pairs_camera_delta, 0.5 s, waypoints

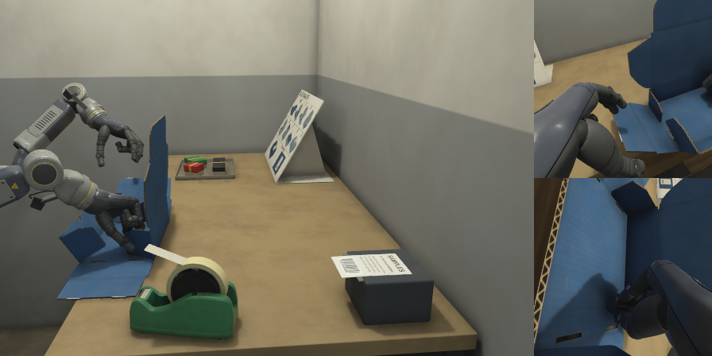R -284 143 975, 46 89 3, 45 -27 85, 0, tips 11 38 124, 23 49 125, 6 49 121, -10 42 56, -22 42 51. L -397 -50 1233, 14 95 -27, -99 16 3, 76, tips 15 -1 124, 24 -92 126, 6 -92 125, -10 -41 66, -21 -39 59. Base. Camera 422, -1 -96 -27

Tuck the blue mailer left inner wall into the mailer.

R: position x=+0 y=+24 z=+5 rotation rx=-0.3 ry=-0.9 rz=+2.3 thumb thumb_x=+10 thumb_y=+42 thumb_z=-25 index index_x=-6 index_y=-22 index_z=-12 middle middle_x=-1 middle_y=-15 middle_z=-8 ring ring_x=+0 ring_y=-1 ring_z=+1 little little_x=+1 little_y=+0 little_z=+0 | L: position x=-14 y=+30 z=+53 rotation rx=-13.8 ry=-9.2 rz=+9.1 grip=-1 thumb thumb_x=+0 thumb_y=+0 thumb_z=+0 index index_x=+0 index_y=+1 index_z=+0 middle middle_x=+0 middle_y=+0 middle_z=+0 ring ring_x=+0 ring_y=+0 ring_z=+0 little little_x=+0 little_y=+0 little_z=+0 | base forward=+0 left=+0 turn_left=+0.0
